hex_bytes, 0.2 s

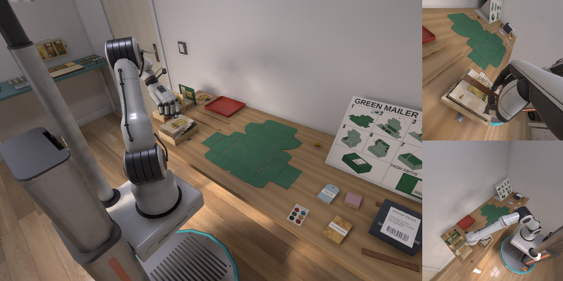R -278 628 1057, -6 100 -3, 75 3 -67, 5, tips 24 47 155, 25 82 157, 9 64 89, -14 61 80, -31 59 72. Base. Camera 749, -6 60 80, 99 10 0

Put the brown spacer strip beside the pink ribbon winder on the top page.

7CC6EE85379D8B8853FFF800800800800800800800800800800800800800800800800800800
